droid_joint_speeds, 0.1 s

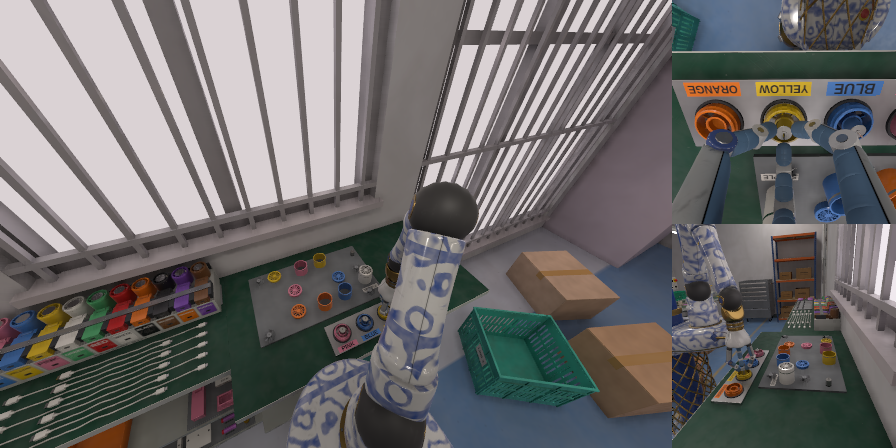R joints 47 31 8 127 -10 23 -91, 336 -234 807, 0 0 -100, 51 86 0, 19, tips 0 -17 146, 16 9 146, -15 8 147. Torso joints 514. Base. Camera 17 116 1549, 70 -32 -63, -42 -91 0

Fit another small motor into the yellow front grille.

[0.01, -0.01, 0.00, -0.01, 0.00, 0.02, 0.00, 0.85, 0.000, 0.000, 0.000, 0.000, 0.000, 0.000, 0.012, -0.007, 0.000, 0.000, 0.000, 0.000, 0.00]
